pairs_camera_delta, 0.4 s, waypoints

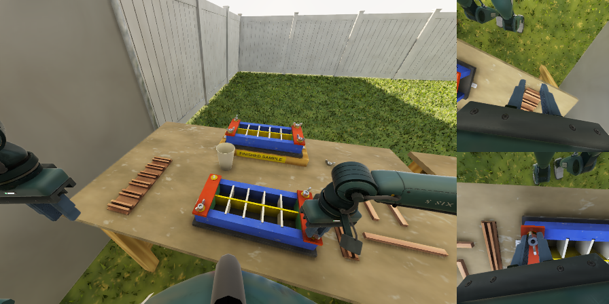R 239 221 422, 0 79 62, -100 2 -2, 18. L -369 139 341, 0 79 61, -100 1 -2, 30. Base. Head 0 38. Camera 534, 0 -79 -62

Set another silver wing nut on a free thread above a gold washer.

R: position x=+1 y=+0 z=+1 rotation rx=+0.0 ry=+38.0 rz=+29.6 grip=-18 | L: position x=+0 y=+0 z=+0 | base forward=+0 left=+0 turn_left=+0.0
